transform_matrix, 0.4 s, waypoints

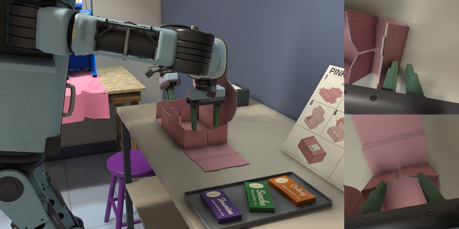R 489 -102 81, 0 0 -100, -100 0 0, 63. L 496 232 46, -1 -40 -92, 0 92 -40, 16. Base. Camera 33 -1086 494, 31 89 -33, 94 -34 -1
right matrix: -0.002 -1.000 0.000 0.489 -1.000 0.002 0.003 -0.102 -0.003 0.000 -1.000 0.081; gripper: 0.063
left matrix: -1.000 0.002 -0.011 0.496 0.007 0.919 -0.395 0.232 0.009 -0.395 -0.919 0.046; gripper: 0.016
base: 0.000 0.000 0.000

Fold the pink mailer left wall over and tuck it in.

right matrix: -0.005 -1.000 0.003 0.489 -1.000 0.005 0.002 -0.103 -0.003 -0.003 -1.000 0.068; gripper: 0.064
left matrix: -0.984 0.000 0.179 0.498 -0.067 0.926 -0.371 0.217 -0.166 -0.377 -0.911 0.071; gripper: 0.038
